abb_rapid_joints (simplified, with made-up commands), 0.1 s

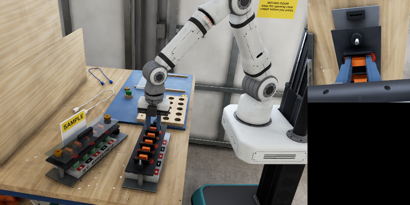R joints -22 24 110 0 46 -55, 513 182 88, 0 -1 -100, -98 22 0, 25. Torso joints 441. Camera 550 1066 667, -4 -88 -47, -100 3 2
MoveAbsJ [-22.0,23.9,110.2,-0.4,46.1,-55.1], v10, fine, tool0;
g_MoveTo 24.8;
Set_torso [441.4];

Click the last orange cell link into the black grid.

MoveAbsJ [-21.9,23.8,110.7,-0.2,45.4,-55.3], v20, fine, tool0;
g_MoveTo 34.8;
